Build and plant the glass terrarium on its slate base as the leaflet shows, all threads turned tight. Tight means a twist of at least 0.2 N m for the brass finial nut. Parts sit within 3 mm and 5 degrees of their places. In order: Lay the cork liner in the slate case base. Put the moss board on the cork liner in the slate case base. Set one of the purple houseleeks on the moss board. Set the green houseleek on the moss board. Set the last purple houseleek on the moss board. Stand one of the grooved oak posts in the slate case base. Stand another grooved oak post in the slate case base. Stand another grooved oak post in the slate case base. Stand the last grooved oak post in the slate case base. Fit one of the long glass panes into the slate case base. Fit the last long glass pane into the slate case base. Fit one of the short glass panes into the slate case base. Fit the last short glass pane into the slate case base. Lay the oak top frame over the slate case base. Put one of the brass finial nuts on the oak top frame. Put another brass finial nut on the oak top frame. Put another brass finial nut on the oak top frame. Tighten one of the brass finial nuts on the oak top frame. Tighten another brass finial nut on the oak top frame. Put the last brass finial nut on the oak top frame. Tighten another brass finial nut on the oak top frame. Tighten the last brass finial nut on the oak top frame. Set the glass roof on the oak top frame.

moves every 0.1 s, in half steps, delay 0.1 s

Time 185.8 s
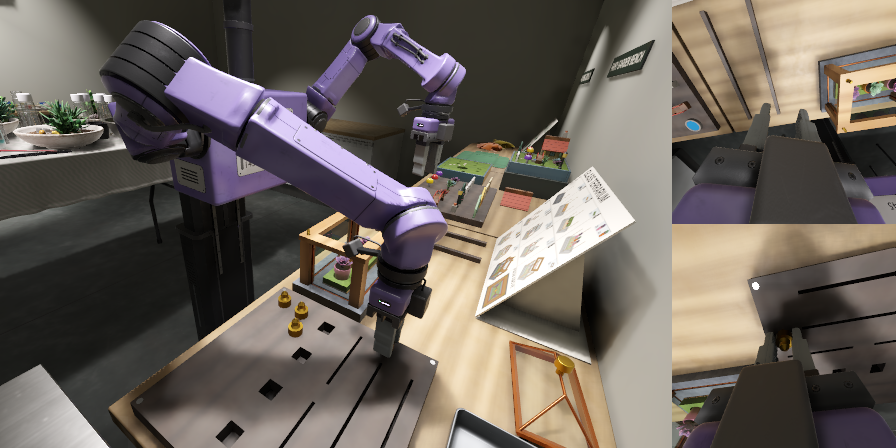C526 R527594341500600500448500414024e451504345 L559550440500600499423499436038e521471510

R517392586500496500500 L538502573502446500500
R524404615500496500500e511444543 L524512543502462500500
R528420636500496500500e523450551 L512516519500478500500
R533430646502496500500e530456558 L505514507500488500500
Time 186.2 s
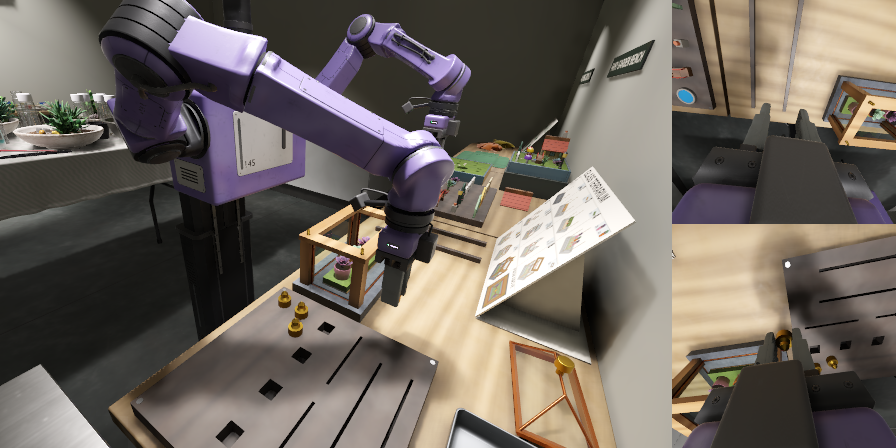C526 R529578354501600499450500413024e450495349 L566550452500600500445500416038e518470516

R532434650502496500500e535460566
R530436652502496500500e538464573
R530434652500496500500e538468576
R530436652500496500500e540472581
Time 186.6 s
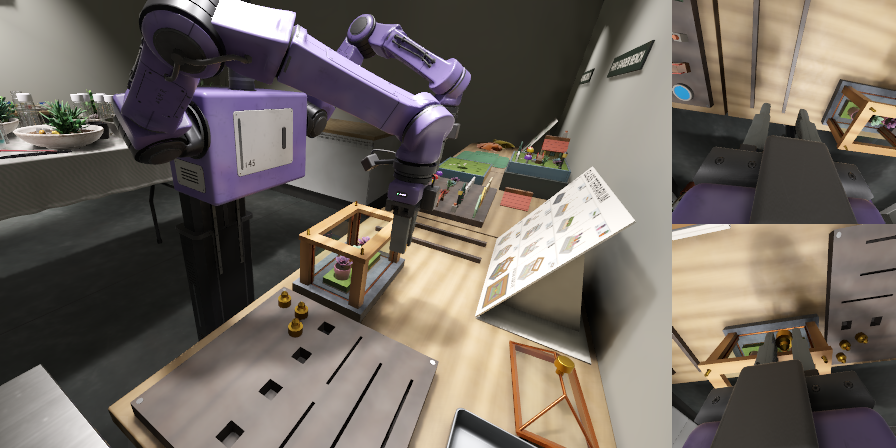C526 R534568378500600500452500412024e455489359 L566551452500600500448500414038e518470516

R532438652500496500500e541478585
R530448648502496500500e541486585
R527480626502496500500e538500573
R520518597e536512554
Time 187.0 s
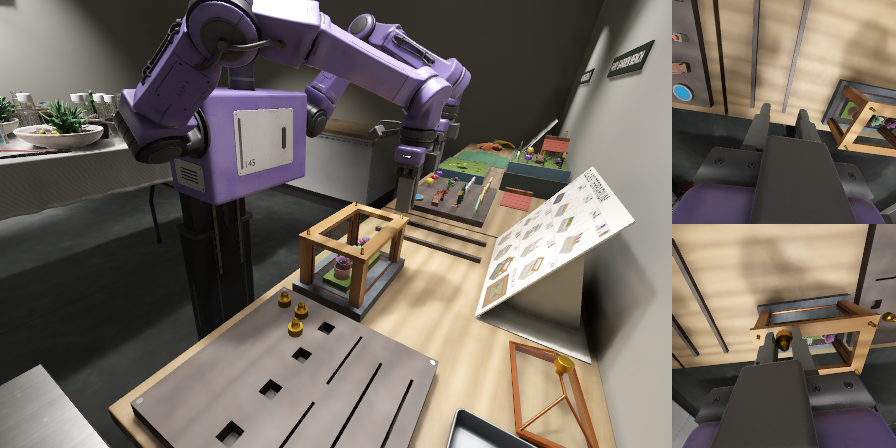C526 R540558401500600500453500411024e462485372 L566551452500600500448500414038e518470516

R510540557500496500500e527518531
R505540527
R501528508
R500516502
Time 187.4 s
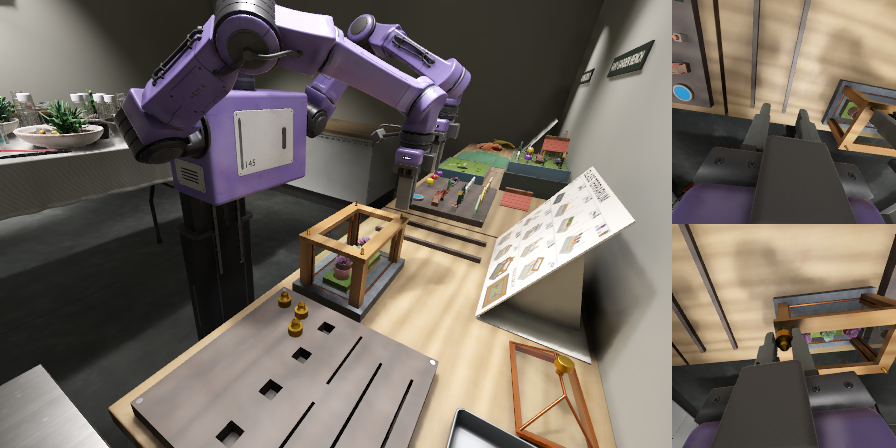C526 R542563411500600500455500411024e467487379 L566551452500600500448499414038e518470516

hold
R500502500
hold
hold
hold
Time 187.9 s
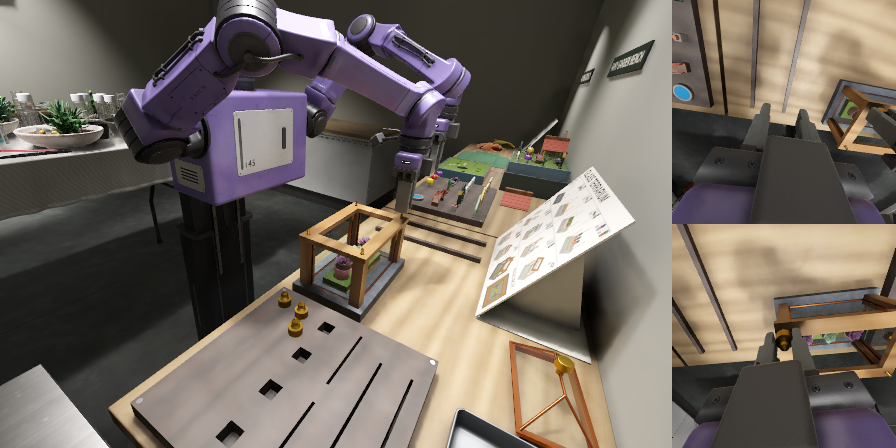C526 R542565411500600500455500411024e467487380 L566551452500600500448499414038e518470516

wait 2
R500502500
R500506500
R500512500
R500516500
R500518500
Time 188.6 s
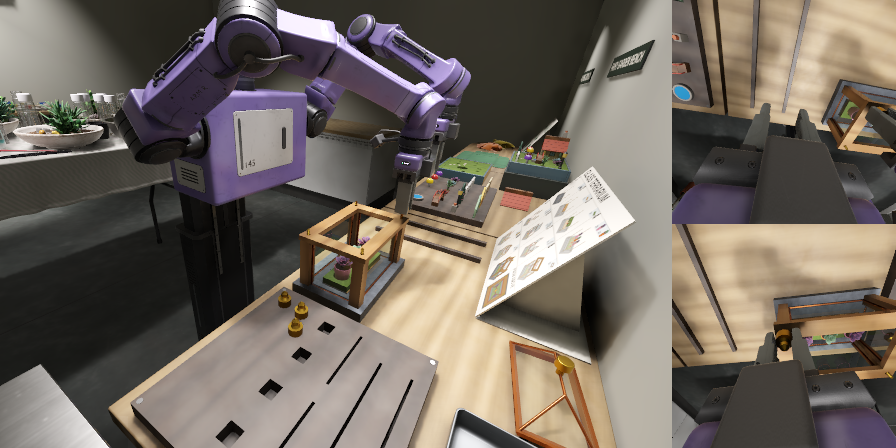C526 R542566411500600500455500411024e467488380 L566551452500600500448499414038e518470516

R500516500
R500512500
hold
hold
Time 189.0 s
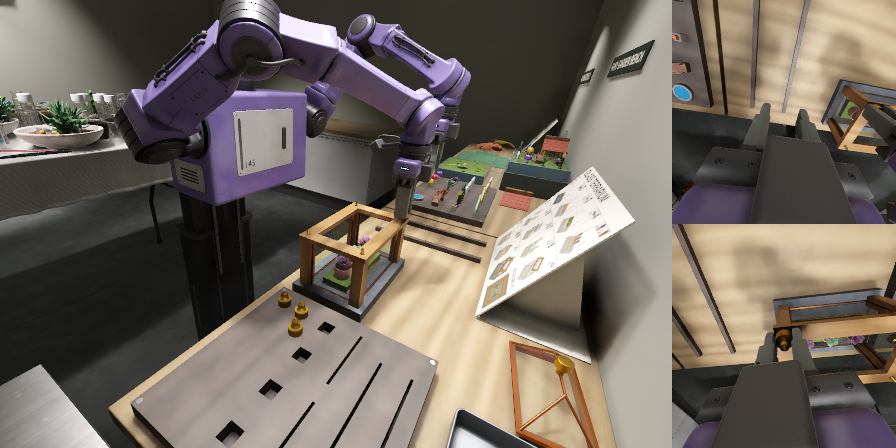C526 R542568411500600500455500411024e468488380 L566551452500600500448499414038e518470516

hold
R500504500500500500510
hold
hold
